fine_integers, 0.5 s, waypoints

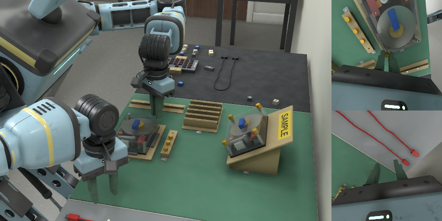R 390 -317 72, 0 0 -100, -65 -76 0, 39. L 415 65 66, 0 0 -100, -79 61 0, 12. Base. Camera 715 -1060 765, -20 83 -51, 97 23 0
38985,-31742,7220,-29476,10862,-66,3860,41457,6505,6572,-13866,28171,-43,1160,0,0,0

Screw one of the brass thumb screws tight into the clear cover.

38984,-31752,7243,-29473,10862,-71,3860,41449,6507,6482,3826,31164,11,23,0,0,0
